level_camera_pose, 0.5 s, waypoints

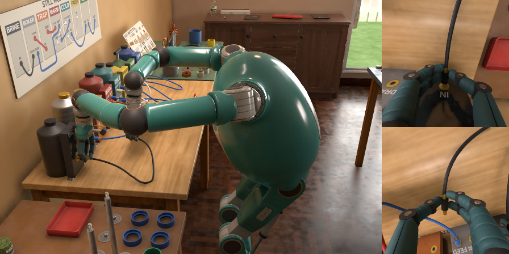R -240 735 1372, -6 100 -4, -38 -6 -92, 7, tips 0 -14 145, 12 9 147, -12 11 147. L -408 753 1247, -8 100 1, -12 0 -99, 8, tips 0 14 144, 12 -10 146, -12 -13 146. Base. Camera 821, -1 45 89, 100 2 0
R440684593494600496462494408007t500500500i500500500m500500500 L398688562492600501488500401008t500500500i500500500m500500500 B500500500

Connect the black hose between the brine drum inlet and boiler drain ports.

R440684593494600496462494408000t500525487i500480490m500480491 L397688562491600501488499401000t500472484i500522488m500523489
